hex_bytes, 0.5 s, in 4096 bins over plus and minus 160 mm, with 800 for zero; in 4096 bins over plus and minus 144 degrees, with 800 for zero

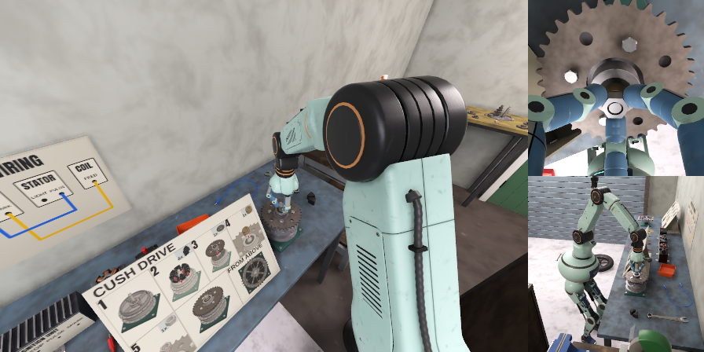R 65 528 492, 0 100 1, 96 1 -27, 17, tips 0 -17 147, 13 8 147, -15 9 147. Base. Camera 1534, 0 63 78, 100 0 0

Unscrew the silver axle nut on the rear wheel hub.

8048017F77FE8024D2FFF8008F578472077974693B74A748800800800
